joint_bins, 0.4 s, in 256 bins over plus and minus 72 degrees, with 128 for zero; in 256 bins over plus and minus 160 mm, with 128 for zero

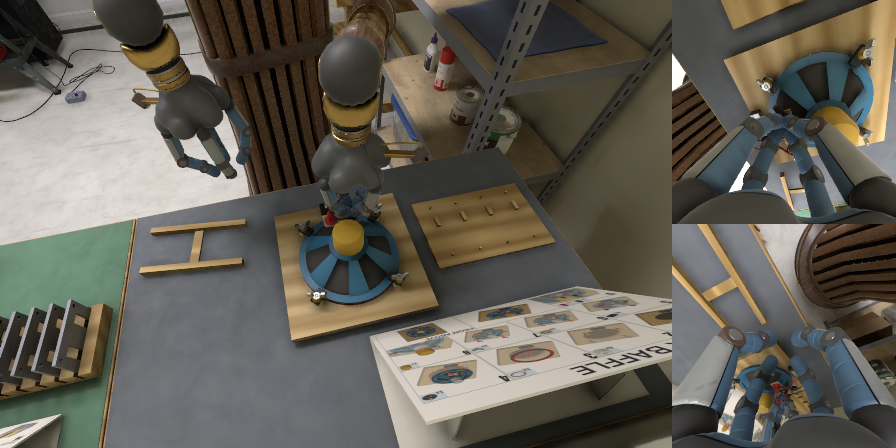R joints -16 -32 11 134 13 -95 -85, 329 -215 147, 11 13 -98, -7 99 13, 36, tips 0 -28 179, 28 0 179, 0 28 179, -27 0 179. L joints -16 5 -17 97 1 -102 -131, 504 -13 104, 0 0 -100, 96 29 0, 2, tips 0 10 181, 12 -1 182, 0 -12 181, -12 -1 182. Torso joints 623. Base. Camera 860 -173 621, -53 18 -83, 39 92 -4

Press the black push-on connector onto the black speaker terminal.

128 128 128 128 128 128 128 47 128 128 128 128 128 128 128 128 128 128 128 128 131 126 131 131 135 130 129 9 128 137 128 137 128 129 127 120 128 120 128 128 128 128 128 128
